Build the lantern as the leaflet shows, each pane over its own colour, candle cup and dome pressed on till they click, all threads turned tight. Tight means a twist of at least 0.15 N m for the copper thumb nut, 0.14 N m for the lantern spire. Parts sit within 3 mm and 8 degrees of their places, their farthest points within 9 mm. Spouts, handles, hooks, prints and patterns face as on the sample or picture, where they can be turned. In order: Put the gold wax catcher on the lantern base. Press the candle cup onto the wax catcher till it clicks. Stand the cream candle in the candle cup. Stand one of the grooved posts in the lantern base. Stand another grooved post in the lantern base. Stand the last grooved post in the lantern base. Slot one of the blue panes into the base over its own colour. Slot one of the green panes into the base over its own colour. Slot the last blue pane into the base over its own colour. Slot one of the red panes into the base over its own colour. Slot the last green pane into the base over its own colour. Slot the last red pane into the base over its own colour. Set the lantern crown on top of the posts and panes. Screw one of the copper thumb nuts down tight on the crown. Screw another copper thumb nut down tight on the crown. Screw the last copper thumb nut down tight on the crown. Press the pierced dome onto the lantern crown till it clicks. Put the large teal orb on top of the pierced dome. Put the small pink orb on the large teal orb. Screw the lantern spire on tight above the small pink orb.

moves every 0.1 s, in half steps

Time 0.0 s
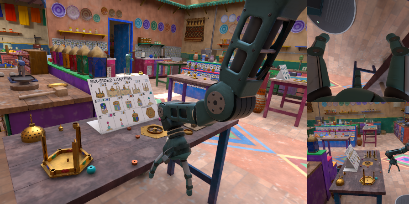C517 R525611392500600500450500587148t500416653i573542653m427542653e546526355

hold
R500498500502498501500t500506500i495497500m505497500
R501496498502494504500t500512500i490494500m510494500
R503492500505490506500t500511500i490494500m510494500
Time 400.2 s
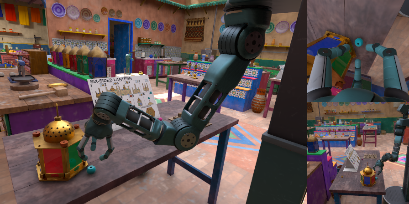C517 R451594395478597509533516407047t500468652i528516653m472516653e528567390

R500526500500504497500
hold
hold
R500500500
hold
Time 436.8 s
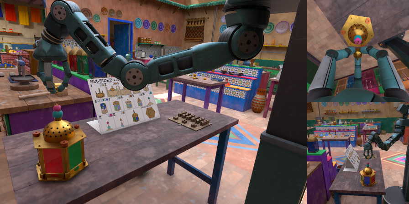C517 R418536401500600500596500473018t500483652i514508652m483510652e486521398

R503498497
hold
hold
hold
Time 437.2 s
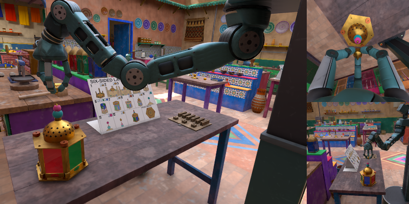C517 R419536400500600500596500473018t500483652i514508652m483510652e486521398

R496510504
R493520504
R493524504
R494522503
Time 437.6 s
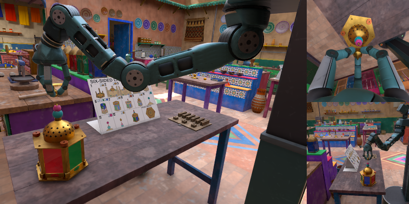C517 R417539401500600500596500473018t500483652i514508652m483510652e487522398

R497514503
R499506501
hold
hold
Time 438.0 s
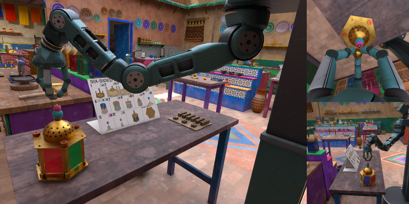C517 R417541401500600500596500473018t500483652i514508652m483510652e487523398

R504506504
R508512509
R506514510
R503512506499500501500
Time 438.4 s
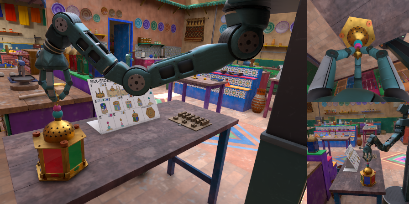C517 R418544403500600500596500473018t500483652i514508652m483510652e488525399

R501514501
R500512500t500507497i489494494m511493494
R500510500
R500510500
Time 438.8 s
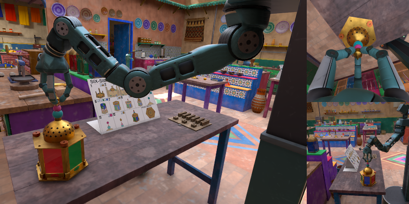C517 R418546403500600500596500473018t500483652i514508652m484509652e489527400

hold
hold
hold
R503500500500536500500
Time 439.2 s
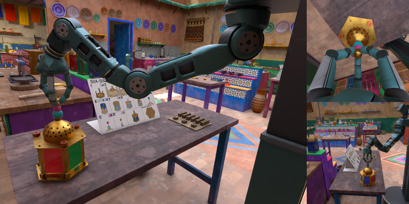C517 R418547403500600500596500470018t500483652i514508652m483510652e489527400

R504500499500572500500
R503500497501588499500
R503500497501588499500
R501500499500588500500
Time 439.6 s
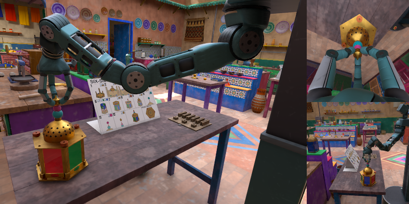C517 R418547403500600500559500420018t500483652i514508652m484509652e487522394

R501500499500588500500
R501500499500584500500
R500500500500580500500
R500500500500556500500
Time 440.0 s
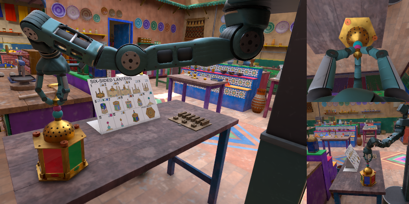C517 R418547402500600500504500400018t500483652i514508652m484510652e483508392

hold
R500500500500504500500
hold
Ri490495495m509493495
Rt500503499i496498498m504497498
Rt500499500i501500500m499500500
R500498500
Rt500498500i501501500m499501500
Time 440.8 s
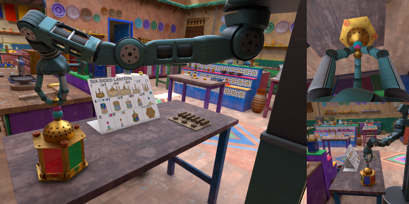C517 R418547402500600500499500400021t500482652i515509653m482510652e482504392

Rt500498500i502501500m498501500
Rt500497500i503502500m497502500
Ri502501500m498501500
Rt500498500i503502500
Rt500498500m501500500
hold
